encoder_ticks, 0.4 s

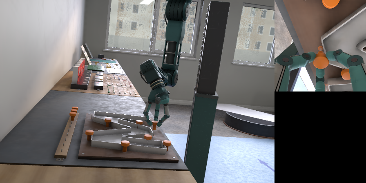R joints -73 -5 116 39 -100 110, 95 280 77, 1 -1 -100, 90 -44 1, 24, tips 0 -19 151, 19 11 152, -18 10 152. Torso joints 808. Base. Camera -10 1415 422, 17 -97 -19, -98 -19 11
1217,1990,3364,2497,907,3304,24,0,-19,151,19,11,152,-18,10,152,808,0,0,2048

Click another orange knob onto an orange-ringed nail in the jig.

1218,1991,3337,2500,926,3289,9,0,7,136,-15,-8,127,16,-9,127,808,0,0,2048
